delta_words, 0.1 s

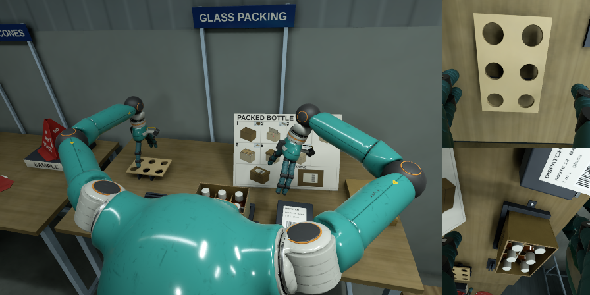R 145 647 754, -37 93 -3, 11 1 -99, 126, tips 0 -75 145, 12 74 147, -12 74 147. L -375 725 1025, 0 100 -1, -23 -1 -97, 126, tips 0 75 146, 12 -74 146, -12 -74 146. Base. Camera 1681, -4 57 82, 100 6 0

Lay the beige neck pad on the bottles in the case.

Rt500500500i500500500m500499500 L left 4 down 7 away 5 tipaway 0 close 1t500500500i500500500m500500500 B500500500
